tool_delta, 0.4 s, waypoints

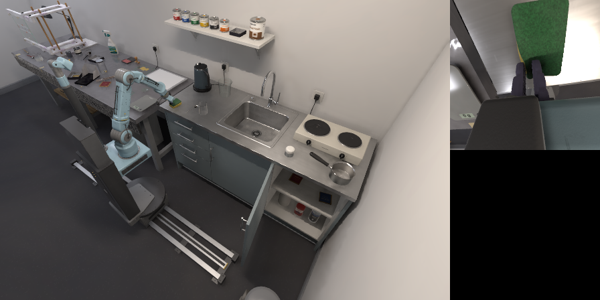R -479 1131 1664, 24 91 32, 80 0 -60, 11. Base. Camera 1558, 0 72 69, 100 1 0

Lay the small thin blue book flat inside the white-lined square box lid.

R501500497500500500507
